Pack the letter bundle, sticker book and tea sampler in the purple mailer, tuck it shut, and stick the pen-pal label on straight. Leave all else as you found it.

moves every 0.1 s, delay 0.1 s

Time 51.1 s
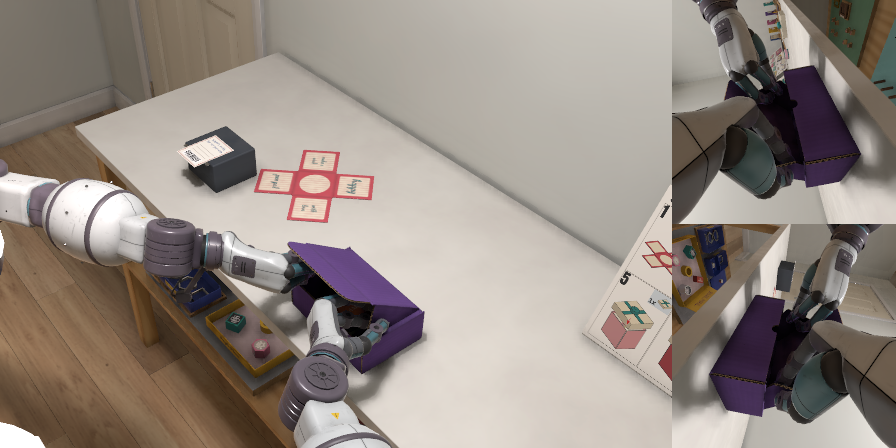C540 R517735465575534557445485582000t519544652i530560654m506566653e521710304 L488736499569534564429515569000t519456652i530440653m506432653e331721534

L500507502
hold
R502503500500501499500i499486493 L500501501501499500500i499514494
L500501501
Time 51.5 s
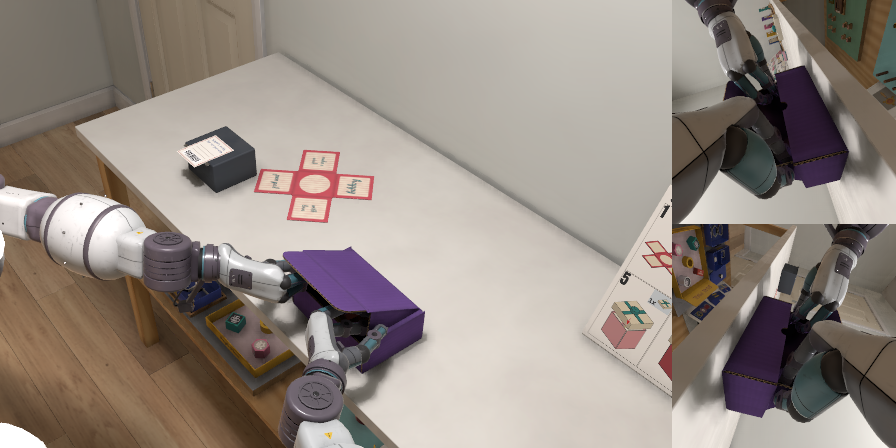C540 R516737464576527559443486581000t521544652i530560654m506566653e519717301 L488738499572527564431514571000t521456652i530440654m506433653e328726531

hold
Lt507488496m500499500
R502501500498500501500t504507498i497492497 L500499501499500501500t504494499i497507497m500499500
R502498500497500503500t499500500i499500500m500499500 L501496501497500503500t499500500i499500500m499500500
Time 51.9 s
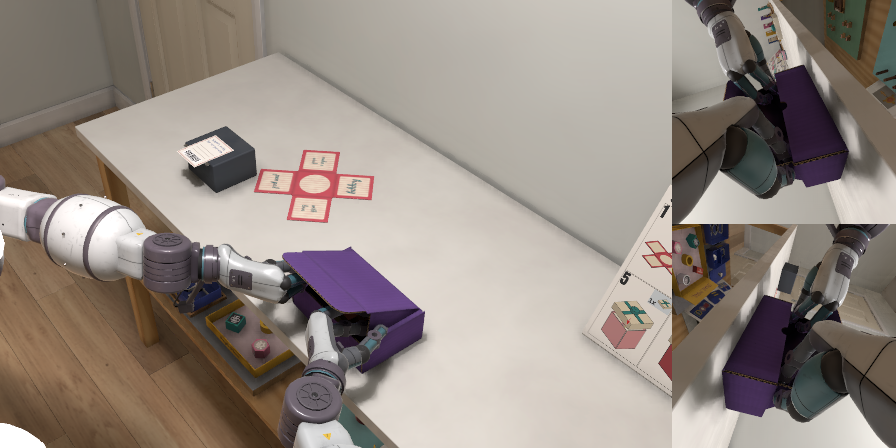C540 R516737464577526559443486581000t522544652i533560654m506566653e518717302 L488738499572526565431513571000t522456652i533440654m506433653e328727531

R503495501495500505500t500499500m500501500 L502493502496500505500t500501500i500499500m500499500
R503492501495500506500t500499500i501500500 L502492502495500506500
R503492501495500506500t501499500i501500500m500502500 L501491502495500507500t501500500i501499500m500498500
R503493501495500506500t501499500i500501500m500502500 L501492501495500507500t500501500m500498500
